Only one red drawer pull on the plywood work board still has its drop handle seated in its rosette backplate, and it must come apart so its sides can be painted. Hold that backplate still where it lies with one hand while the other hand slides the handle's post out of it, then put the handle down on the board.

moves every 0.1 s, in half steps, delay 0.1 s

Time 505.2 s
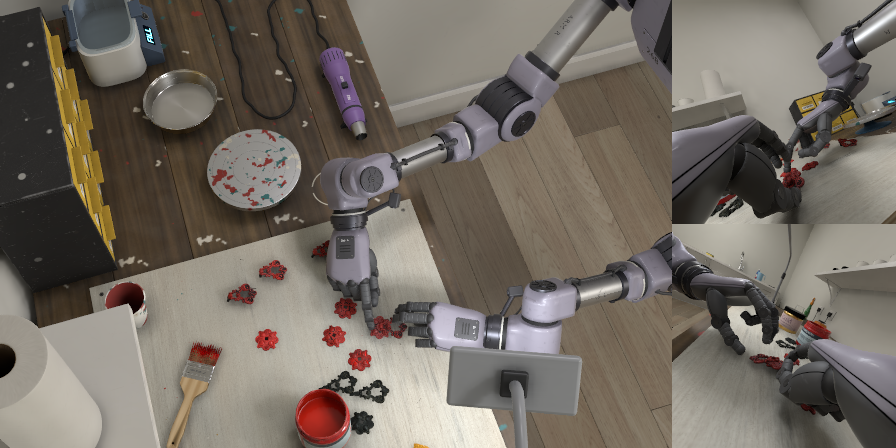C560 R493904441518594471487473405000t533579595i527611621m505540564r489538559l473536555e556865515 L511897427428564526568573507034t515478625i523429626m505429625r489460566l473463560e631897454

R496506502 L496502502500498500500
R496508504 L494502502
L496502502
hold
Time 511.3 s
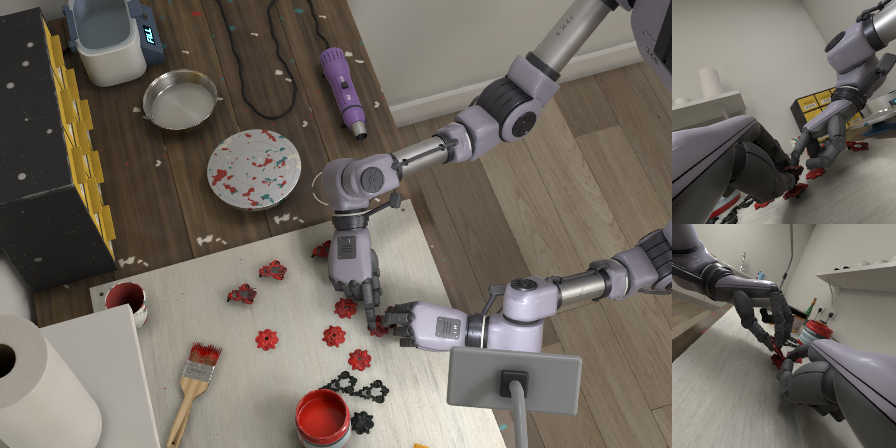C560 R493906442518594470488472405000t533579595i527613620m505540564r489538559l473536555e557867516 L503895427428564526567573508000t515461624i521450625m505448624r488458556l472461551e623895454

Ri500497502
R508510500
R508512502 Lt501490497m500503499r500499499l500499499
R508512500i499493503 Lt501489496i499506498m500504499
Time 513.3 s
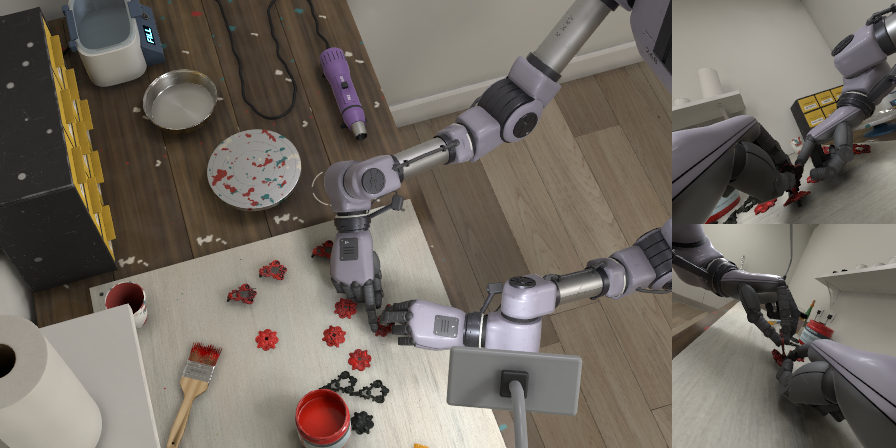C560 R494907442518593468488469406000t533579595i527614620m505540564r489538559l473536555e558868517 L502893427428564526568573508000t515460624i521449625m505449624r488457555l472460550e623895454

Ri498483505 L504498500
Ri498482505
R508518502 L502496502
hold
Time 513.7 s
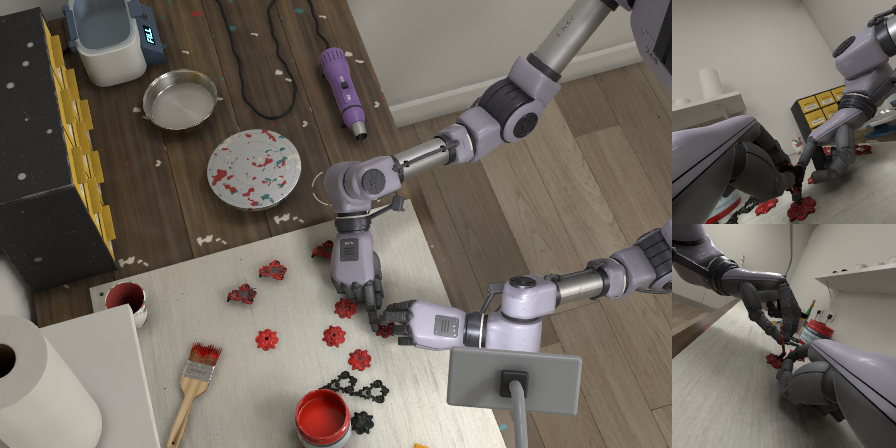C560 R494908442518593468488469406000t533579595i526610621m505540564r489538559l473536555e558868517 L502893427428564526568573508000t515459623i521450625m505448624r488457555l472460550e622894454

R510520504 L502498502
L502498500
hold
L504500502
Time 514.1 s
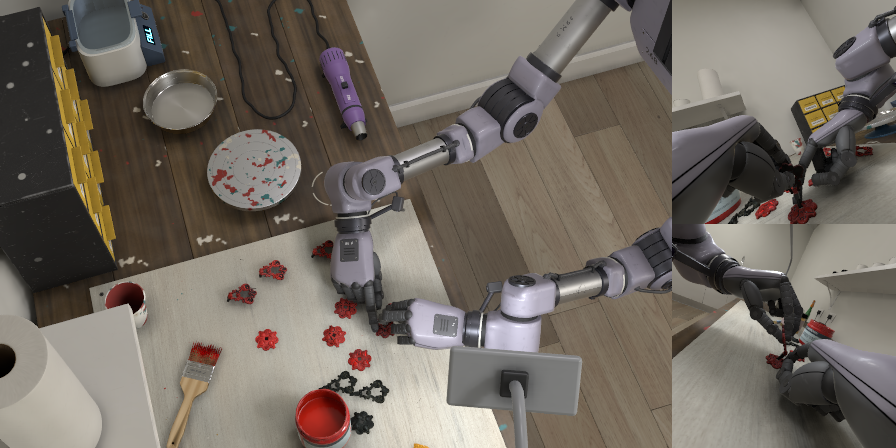C560 R494908442518593467488469406000t533579595i526610621m505540564r489538559l473536555e558868517 L501892427428564526567573508000t515459623i521450625m505448624r488457555l472460550e622894454

Ri499486505
L504502502
hold
R510522504i499486504
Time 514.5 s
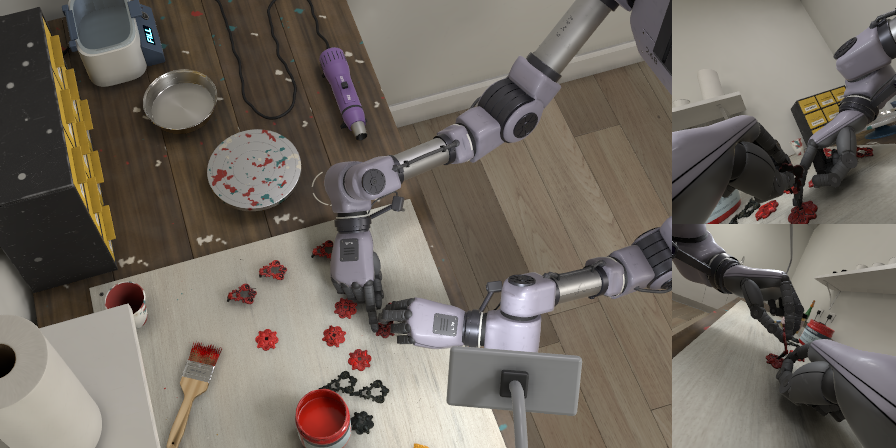C560 R494908442518593467488469406000t533579595i526610622m505540564r489538559l473536555e558869517 L501892427428564526568573508000t515459623i521450625m505448624r488457555l472460550e622894454

Ri499487504 L506502500
L508502500
hold
hold
R510520502i499487504
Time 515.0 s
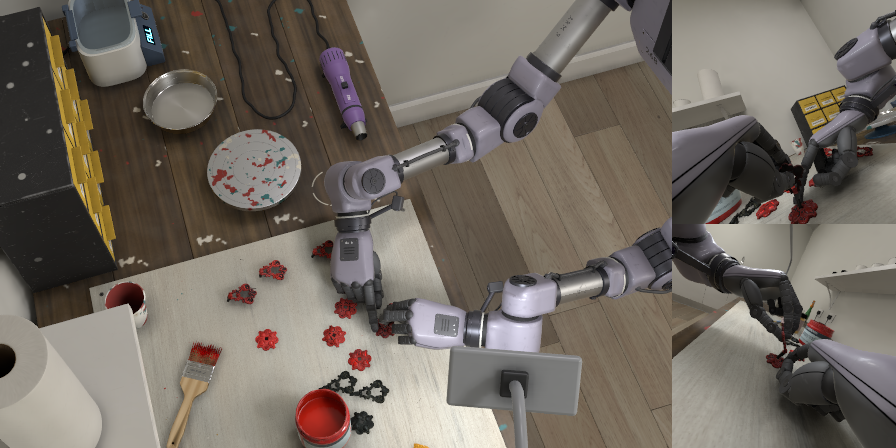C560 R494908442518593467488469406000t533579595i527611621m505540564r489538559l473536555e558869517 L502892427428564526568573508000t515459623i521450625m505448624r488457555l472460550e622894454

hold
L504500500
L502494500
Ri499486503 L502490500
L502488502
Ri499485503 L504490502
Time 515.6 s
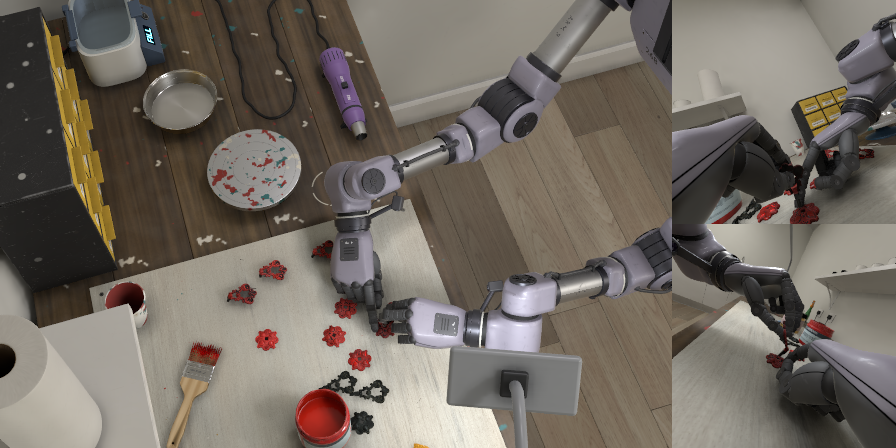C560 R494908442518593467488469406000t533579595i527611621m505540564r489538559l473536555e558869517 L502890427428564526568573508000t515459623i521450625m505448624r488457555l472460550e622894454

hold
R510520504i498484504 L504500500
hold
hold
R508514502 L510500486494492504500
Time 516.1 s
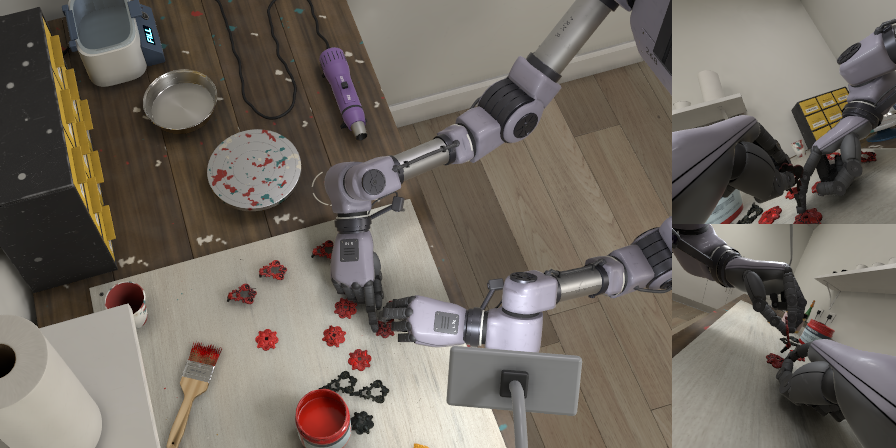C560 R494908442518593467488469406000t533579595i526610620m505540564r489538559l473536555e558869517 L502889427428564526568573508000t515459623i521450625m505448624r488457555l472460550e621894454

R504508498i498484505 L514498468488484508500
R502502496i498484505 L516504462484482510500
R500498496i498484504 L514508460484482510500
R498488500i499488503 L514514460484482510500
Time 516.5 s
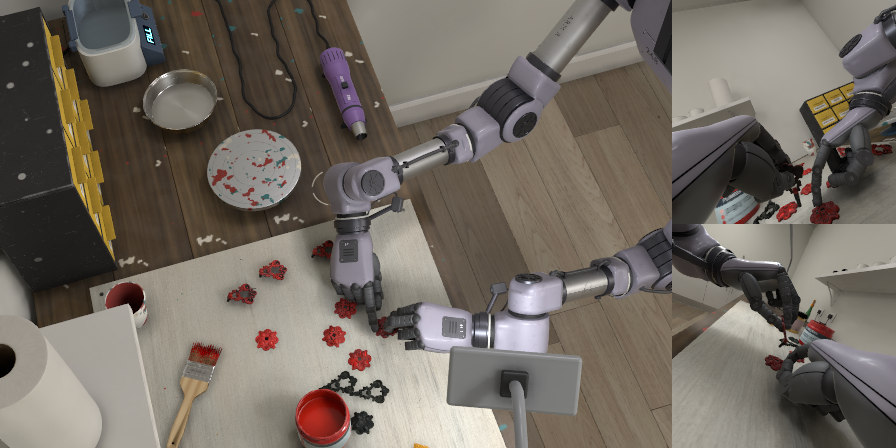C560 R494907441518593468488470405000t533579595i526605623m505540564r489538559l473536555e557866516 L504889420422561512562578508000t515459623i521450625m505448624r488457555l472460550e625896454

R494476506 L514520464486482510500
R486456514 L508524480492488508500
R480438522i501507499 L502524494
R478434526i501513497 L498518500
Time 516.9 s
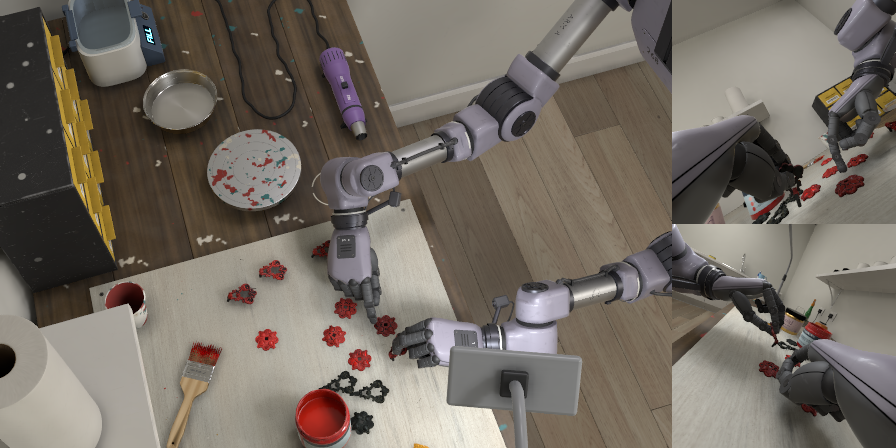C560 R492900443518594470488472405000t533579595i525594625m505540564r489538559l473536555e555865516 L506893413418557499557582507000t515459623i521450625m505448624r488457555l472460550e629897453

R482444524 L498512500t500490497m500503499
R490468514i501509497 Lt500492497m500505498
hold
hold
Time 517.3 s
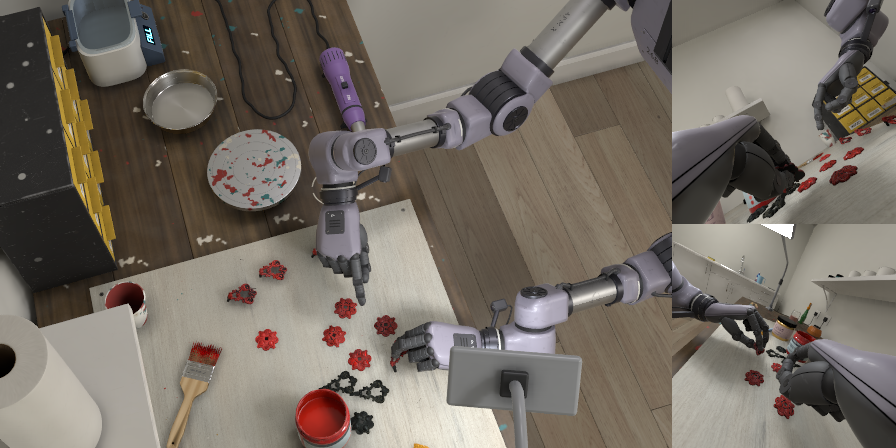C560 R489890447518594471489473405000t533579595i526608622m505540564r489538559l473536555e552863517 L506895413418557499557582507000t515457623i521451624m505447625r488457555l472460550e629897453

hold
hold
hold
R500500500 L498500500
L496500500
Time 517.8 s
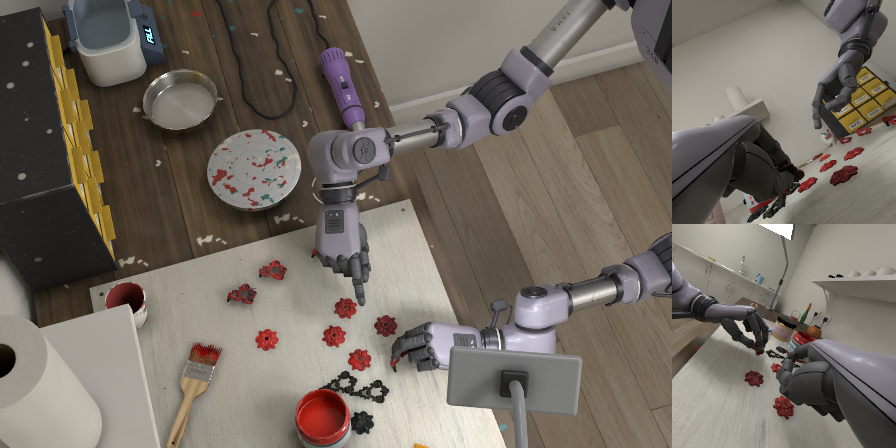C560 R489890447518594471489473405000t533579595i526610621m505540564r489538559l473536555e552863517 L506895413418557499557582507000t514458623i521451624m505448625r488457555l472460550e629897453

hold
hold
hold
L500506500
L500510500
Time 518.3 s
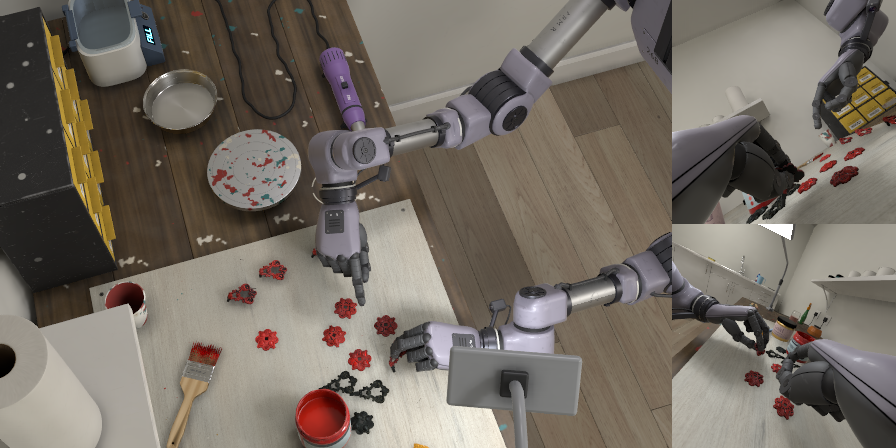C560 R489890447518594471489473405000t533579595i526610621m505540564r489538559l473536555e552863517 L505895413418557499557582507000t514458623i521451624m505448625r488457555l472460550e629897453

L500512500
L502508500t502494498i500503499
L502504500t501498499i500501499m500501499
L502502500t500501500i500499500m500499500
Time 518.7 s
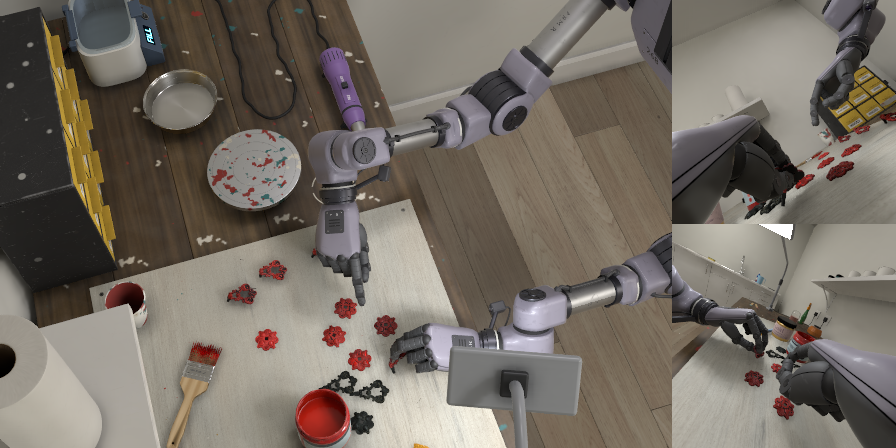C560 R489890447518594471489473405000t533579595i526610621m505540564r489538559l473536555e552863517 L506897413418557499557582507000t515458623i521451625m505448625r488457555l472460550e629897453

L506502500
L510502500t500502500i500499500
L512500502t500502500i500499500m500499500
L514500502t500504500i500497500m500497500
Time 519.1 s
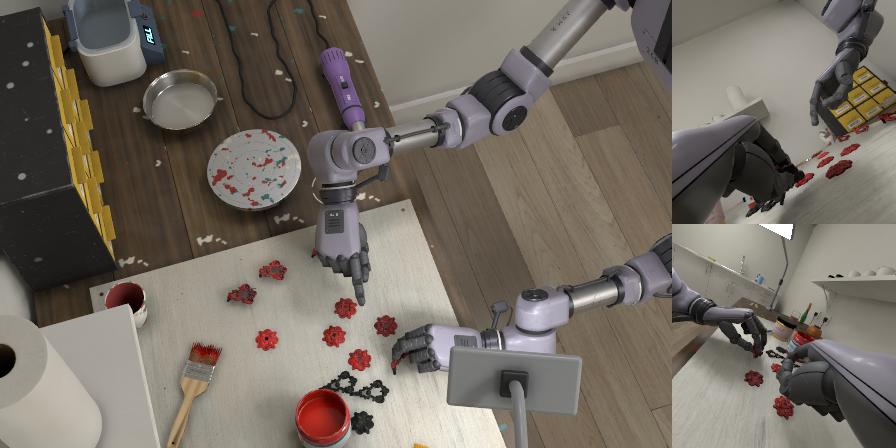C560 R489890447518594471489473405000t533579595i526610621m505540564r489538559l473536555e552863517 L507897413418557499557582507000t514459623i521450624m505446625r488457555l472460550e631897453

L518500502t500509501i501491501m500492500r500501503l500501503
L520500502t501515501i501487501m500490500r500503506l501502505
L522498502t501519501i501485501m500488500r500503507l501503506
L526498502t501517500i501490500m500492500r500502506l500502505
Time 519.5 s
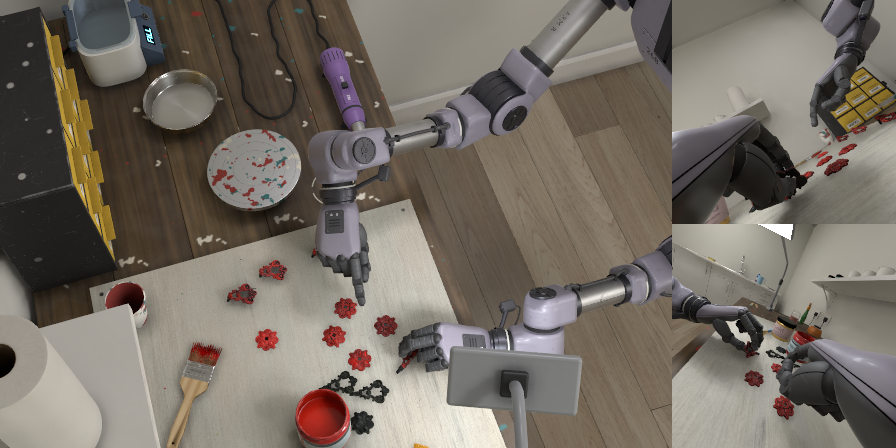C560 R489890447518594471489473405000t533579595i526610621m505540564r489538559l473536555e552863517 L512897414418557499557582507023t515474624i522437625m505436625r489460561l473462555e635898454

L532486504t500508500r500500505l500501504
L534472504t500498500m500499500
L530448502t500498500i500496500m500496500
L522428502r500500501
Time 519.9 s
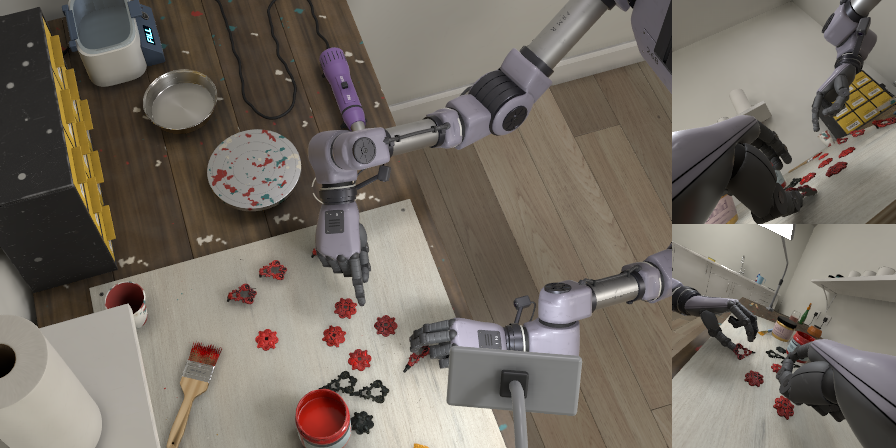C560 R489890447518594471489473405000t533579595i526610621m505540564r489538559l473536555e552863517 L518893414418557499557582507034t515480624i522432625m505432625r489460565l473463559e640900456

L512418502t500504500i501493500m500493500l500500501
L506422500
L502450500t500502500
L500484500
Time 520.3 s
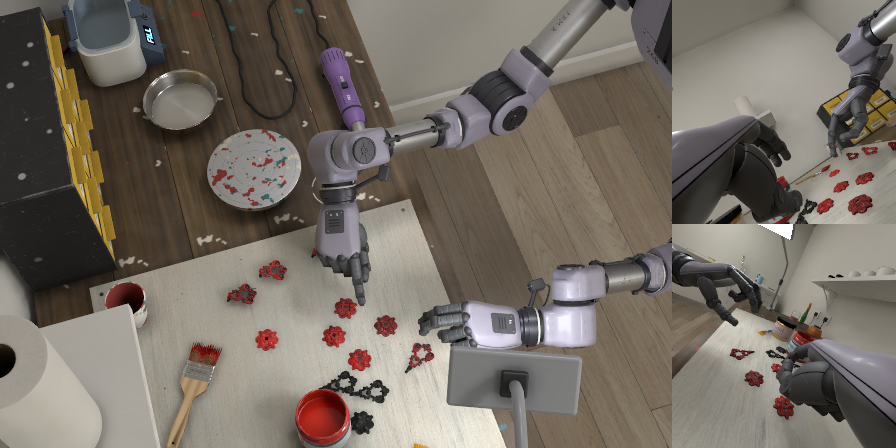C560 R489890447518594471489473405000t533579595i526610621m505540564r489538559l473536555e552863517 L520876415418557499557582507043t515483624i523425625m505424625r489460566l473463560e636899456

hold
hold
hold
hold
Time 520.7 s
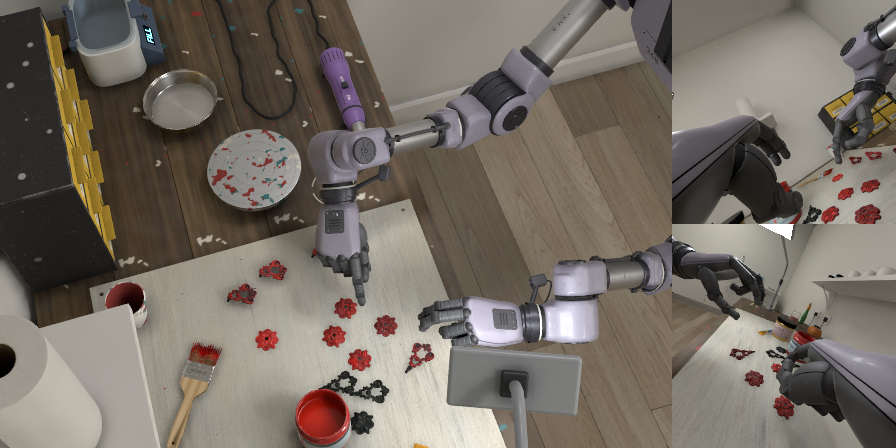C560 R489890447518594471489473405000t533579595i526610621m505540564r489538559l473536555e552863517 L520875415418557499557582507044t515483624i523424625m505424625r489460566l473463560e636899456

hold
hold
hold
hold
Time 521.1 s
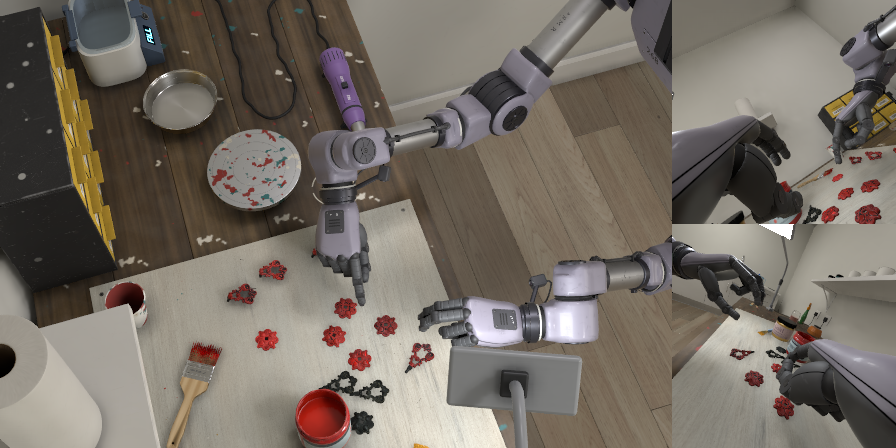C560 R489890447518594471489473405000t533579595i526610621m505540564r489538559l473536555e552863517 L520876415418557499557582507044t515483624i523424625m505424625r489460566l473463560e636899456

hold
hold
hold
hold
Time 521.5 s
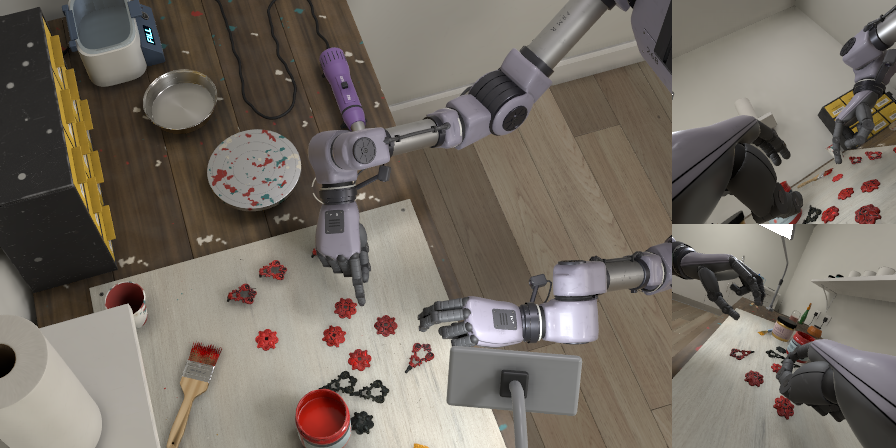C560 R489890447518594471489473405000t533579595i526610621m505540564r489538559l473536555e552863517 L520876415418557499557582507044t515483624i523424625m505424625r489460566l473463560e636899456

done
